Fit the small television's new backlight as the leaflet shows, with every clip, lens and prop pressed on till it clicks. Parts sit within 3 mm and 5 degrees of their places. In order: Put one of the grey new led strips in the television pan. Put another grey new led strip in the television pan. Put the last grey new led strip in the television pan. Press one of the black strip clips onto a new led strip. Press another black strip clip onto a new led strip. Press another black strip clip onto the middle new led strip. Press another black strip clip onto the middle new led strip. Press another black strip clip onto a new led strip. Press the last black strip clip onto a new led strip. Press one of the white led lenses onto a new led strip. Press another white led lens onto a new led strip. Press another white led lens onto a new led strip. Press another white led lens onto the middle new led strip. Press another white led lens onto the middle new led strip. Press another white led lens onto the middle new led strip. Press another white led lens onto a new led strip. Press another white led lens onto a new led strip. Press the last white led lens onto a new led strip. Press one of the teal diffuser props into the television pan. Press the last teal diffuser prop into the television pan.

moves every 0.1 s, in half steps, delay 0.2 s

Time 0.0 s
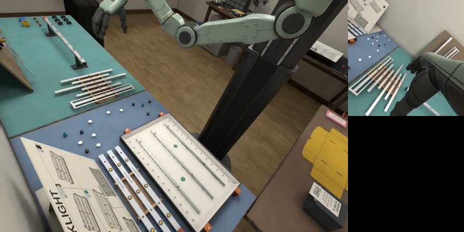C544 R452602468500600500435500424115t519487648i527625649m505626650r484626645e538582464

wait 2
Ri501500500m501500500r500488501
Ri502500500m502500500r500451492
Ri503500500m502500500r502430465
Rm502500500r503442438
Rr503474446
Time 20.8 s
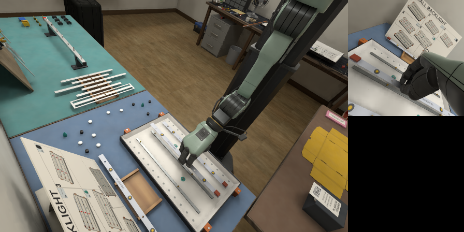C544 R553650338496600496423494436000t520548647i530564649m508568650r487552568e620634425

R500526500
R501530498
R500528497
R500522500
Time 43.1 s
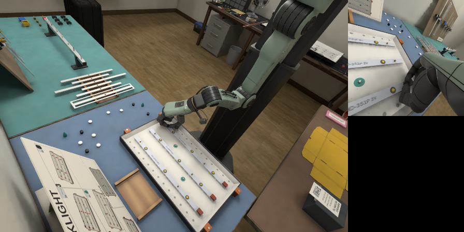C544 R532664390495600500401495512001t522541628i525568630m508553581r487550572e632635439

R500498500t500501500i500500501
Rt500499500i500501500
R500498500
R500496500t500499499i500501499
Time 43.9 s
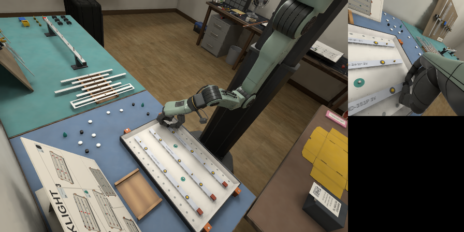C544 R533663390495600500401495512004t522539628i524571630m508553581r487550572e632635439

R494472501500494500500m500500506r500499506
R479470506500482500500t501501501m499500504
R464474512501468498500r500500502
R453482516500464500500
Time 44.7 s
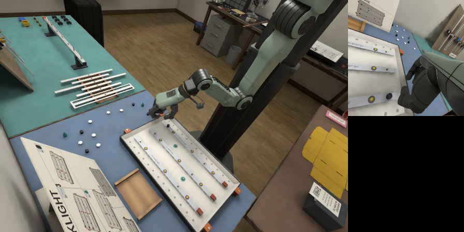C544 R521655394496600499402496480009t522536629i524576630m508552589r487548579e625635435

R457498534500464500500
R464500541500462500500
R472502544500464500500
R478510546502466501500
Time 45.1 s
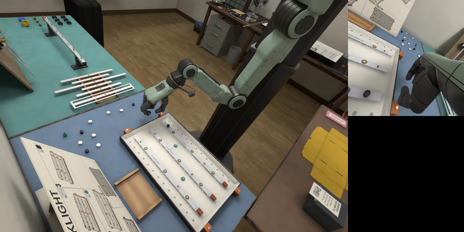C544 R511655400497600498412496453009t522536629i523576630m508552589r487548579e616635433

R482520545502468501500
R490528528500482500500
R496528512500494500500
R500518503
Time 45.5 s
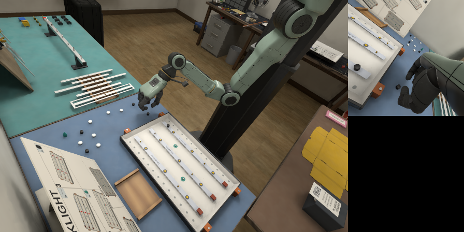C544 R507658410497600497426496433009t522536629i523576630m508552589r487548579e608633435

hold
hold
R500500500
R500502497
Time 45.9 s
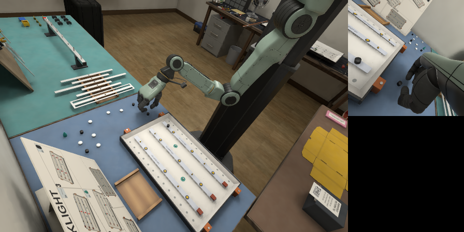C544 R506662410497600497427496432009t522536629i523576630m508552589r487548579e608633436

R500508490
R503516484
R501520486
R500522490t500501500i500499501
R500520497t500505500i501496501
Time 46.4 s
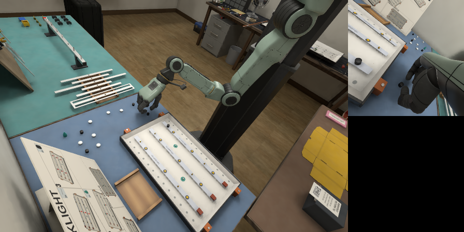C544 R507663409497600497427496432009t522536629i523576630m508552589r487548579e609634435

R500514500i501495500
R500506500i501494500
Ri500494500
Ri500495500
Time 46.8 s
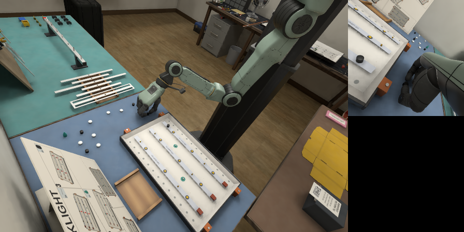C544 R507668407497600497427496432004t522540629i524573631m508552589r487548579e610634435

Rt500499499i500499499
Rt500501498i500499498m500500497r500500498
Rt500503498i500497498m500500496r500500497
Rr500500496
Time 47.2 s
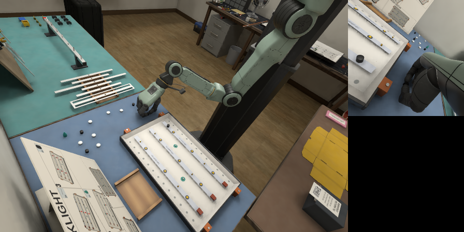C544 R507668407497600497427496432002t522539629i524569631m508552589r487548579e610634435

Rt500503500m500500497
R500498500t500502500i500498500m500500497r500501498
R500486500
R501470498
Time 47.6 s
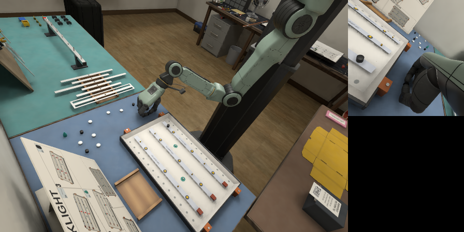C544 R507668407497600497427496432001t522540628i524568630m508552585r487548575e610634435

R512452489500492500500
R527442473500484500500m500500501
R549456452500476500500
R567478436498470499500
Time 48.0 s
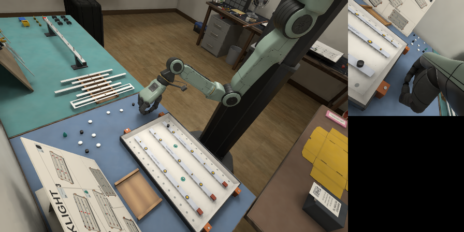C544 R508662406496600497429495430001t522540629i524568631m508552583r487549574e609634435

R578492426498466499500
R577498424501466498500r500500501
R577500424500466497500
R579502425498464499500
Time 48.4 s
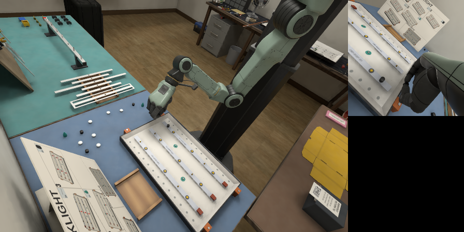C544 R521655394497600496445495417001t522540629i524568631m508552584r487549574e613634434

R579502425498464499500
R579500425498466499500
R579502425498466499500
R579502425498466499500
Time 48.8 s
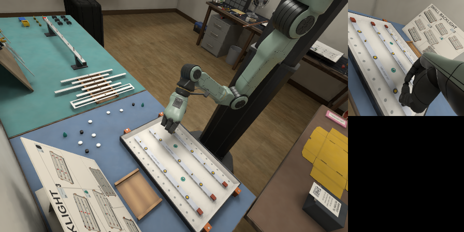C544 R538655377498600497468496405001t522540629i524568631m508552584r487549575e619635433

R577500424498466499500
R576500425498468499500
R570500433497476497500
R561502441497488497500
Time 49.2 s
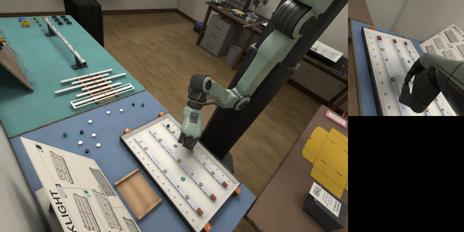C544 R555655360498600496493496400001t522540629i524568631m508552584r487549575e621635432

R545504457498496499500
R530506473498498499500
R513504487
hold
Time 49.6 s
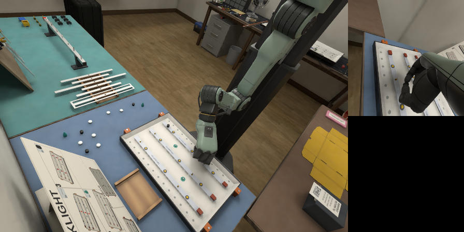C544 R568656348499600496505496400001t522540629i524568631m508552584r487549575e622635431

R500502500
hold
R503502500t501502499
R509508495t501503499r500500499
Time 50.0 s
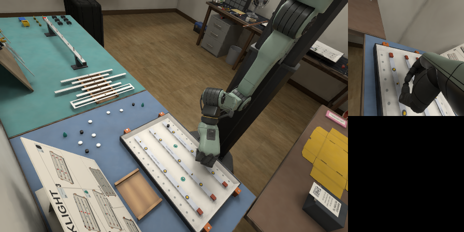C544 R570656346500600495505496400001t522540629i524568631m508552584r487549575e622635431

R515516491t501504499i500497498m500500499r500500498
R516522493i501497498m500500498
R512524494t501503499r500500498
R507520495
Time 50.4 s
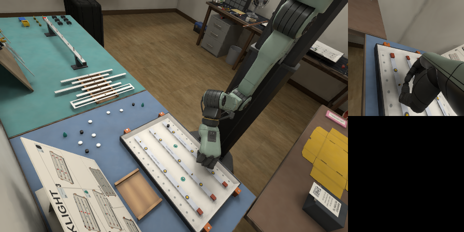C544 R572658345500600495505495400001t522540629i524568631m508552584r487549574e623635432

R503516497
R500514500
R502512501
hold
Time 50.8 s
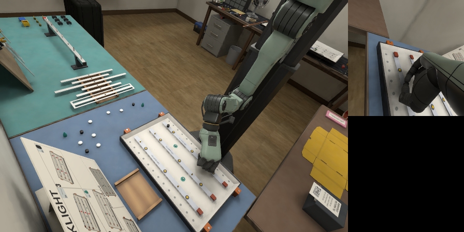C544 R573663344500600495505495400001t523541629i525568631m508552582r487549572e625635433

hold
R500504500
hold
Rt501502500i500498500m500500499
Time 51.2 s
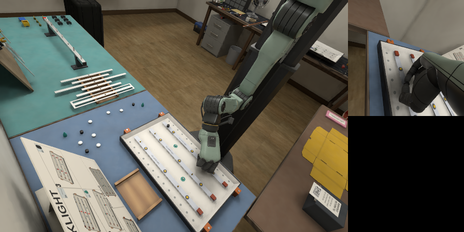C544 R573664344500600495505495400000t522541628i525568630m508552582r487549572e625635434

R502502501t500501500i500499500
R502498501t500499500i500501500m500500501
Rm500500501
R501498498t500499500
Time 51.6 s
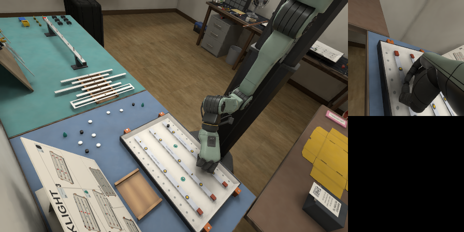C544 R573664344500600495505495400001t522541628i525568631m508552581r487549572e625635433

R501496498t500499500i500501500
R500496500t501497500i500503500
R500496500t500494500i499507500m500500502r500500502
R500492500t500496500m500500505r500499505
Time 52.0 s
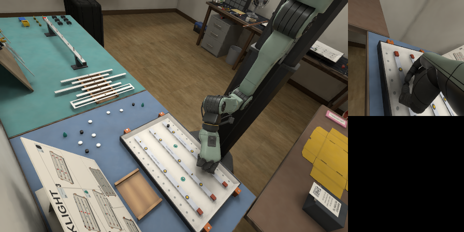C544 R573663344500600495505495400003t522539629i525569630m508552582r487549572e625635433

R497484503t500499500m500500505r500499506
R491474508t500502500m500500504
R470472527500504500500m500500503r500500502
R447476547501510498500r500500501
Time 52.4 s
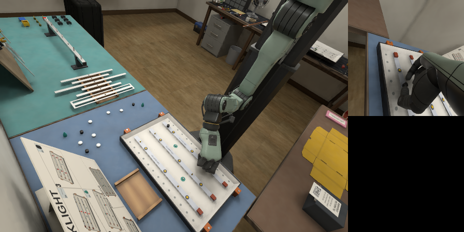C544 R573661344500600495505495400011t522535628i524576630m508552586r487548577e625635433

R430484561501518498500r500500501
R423490569500524500500
R420496574502528501500
R418498573502528501500
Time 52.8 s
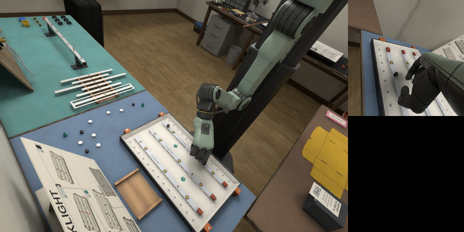C544 R563656354500600495497495400009t522536628i524576630m508552589r487548579e623635432

R418500573502528501500
R418502573503528500500
R417500574503528500500
R417500574502526501500
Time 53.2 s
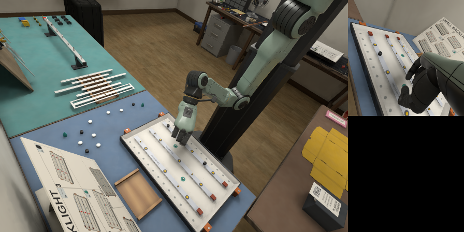C544 R545655370499600494477494403009t522536628i524576630m508552589r487548579e620635433

R420500574503526503500
R418500573503528503500
R418500573502528501500
R417500574502528501500
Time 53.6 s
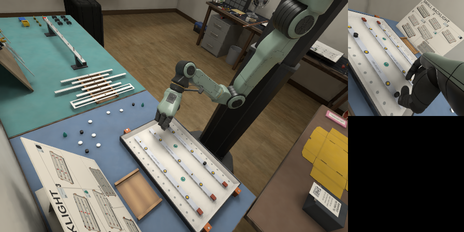C544 R527655386499600495458495409009t522536628i524576630m508552589r487548579e613634433

R417500574502528501500
R417502574502528501500
R418502573502526501500
R421506572502524501500
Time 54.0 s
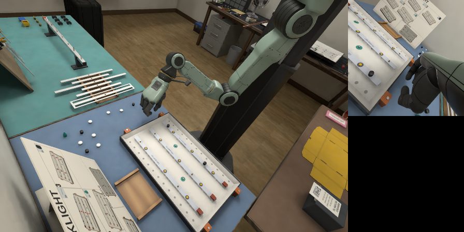C544 R509655402498600496440495420009t522536628i524576630m508552589r487548579e604633435

R426512566502516501500
R438518555502508501500
R461524535
R482526516
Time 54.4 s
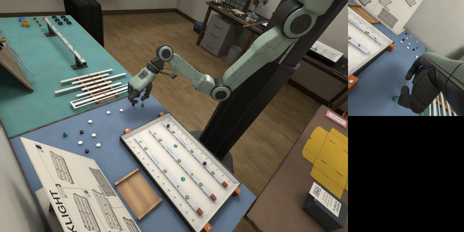C544 R492657418498600496428496431009t522536628i524576630m508552589r487548579e593629438

R495518503
hold
hold
hold
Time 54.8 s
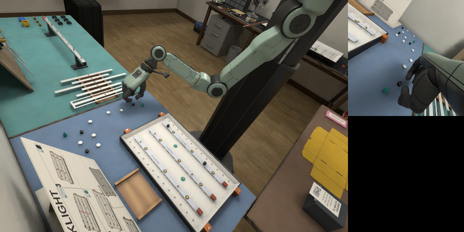C544 R486662423497600496427496432009t522536628i524576630m508552589r487548579e589628440

R502508491
R501516483
R501522486
R501522493t500501500i500498500
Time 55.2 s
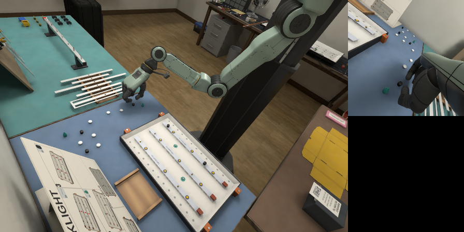C544 R486662422497600497427495432009t522536628i524576630m508552589r487548579e590628439

R500518497t500504500i500495500
R498514499
Ri500495500
Rt500502500i501495500
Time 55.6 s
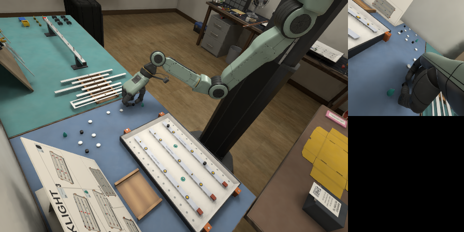C544 R487667420497600497427496432007t522538629i524574631m508552589r487548579e591628439

Ri501495500
Rt500498500i500499500
Rt500500499i500499499m500500498r500500498
Rm500500497r500500497
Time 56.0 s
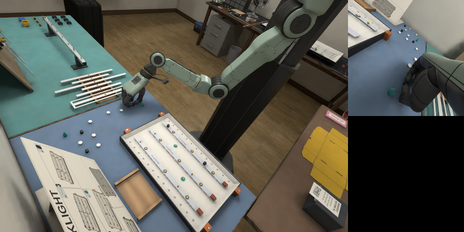C544 R486668420497600497427496432001t522540629i525569631m508552589r487548579e591629439

Rt500504499i500497499m500500496r500500496
Rm500500496
R500498500m500500497r500501497
R500488500t500502500i500498499
